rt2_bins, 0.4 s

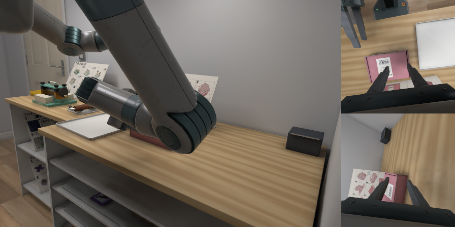R 486 -142 117, 81 -25 -53, -55 1 -84, 64. L 617 7 192, -5 0 -100, 3 100 0, 64. Base. Camera -125 -638 375, 79 56 -26, 58 -81 4

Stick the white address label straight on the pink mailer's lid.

0 122 102 151 129 127 129 127 129 131 131 128 128 128 128 128 128 128
